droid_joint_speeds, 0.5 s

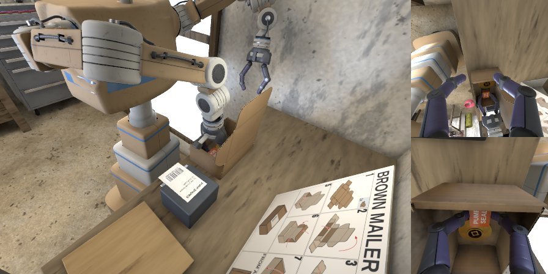R joints 104 8 -113 84 -60 15 -2, 431 -79 878, 2 17 -99, -99 15 0, 34, tips 0 -25 146, 0 26 147. L joints 128 33 -118 101 -60 29 -29, 432 200 1015, 9 -26 -96, 97 -18 14, 52, tips 0 35 146, 0 -34 147. Torso joints 473. Base. Camera 622 -509 1357, -36 67 -65, 85 52 7

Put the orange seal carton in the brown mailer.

[-0.01, 0.00, -0.01, -0.01, 0.01, 0.00, -0.01, 0.85, 0.000, 0.000, 0.000, 0.000, 0.000, 0.000, 0.00, 0.00, 0.00, 0.00, 0.00, 0.00, 0.00, 0.59, 0.000, 0.000, 0.000, 0.000, 0.000, 0.000, 0.000, 0.000, 0.000, 0.000]
